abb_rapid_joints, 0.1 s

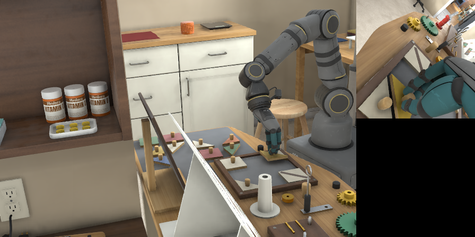R joints 24 7 32 110 38 57 -89, 423 148 43, 0 1 -100, 22 98 1, 5, tips 12 31 105, 20 48 106, 5 49 105. Torso joints 356. Base. Camera 1101 1042 568, -38 -85 -35, -90 43 -7
MoveAbsJ [23.6,6.9,31.7,109.7,38.4,57.1,-89.3], vmax, fine, tool0;
g_MoveTo 5.0;
Set_thumb [12.1,30.5,104.7];
Set_index [20.2,47.5,106.0];
Set_middle [5.3,48.6,105.2];
Set_torso [355.8];
Set_base [0.0,0.0,0.0];

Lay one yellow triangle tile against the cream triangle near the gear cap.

MoveAbsJ [23.9,7.1,31.6,111.3,39.3,55.9,-90.7], vmax, fine, tool0;
g_MoveTo 0.0;
Set_thumb [14.0,39.7,102.2];
Set_index [18.8,41.9,104.2];
Set_middle [5.2,46.1,103.8];
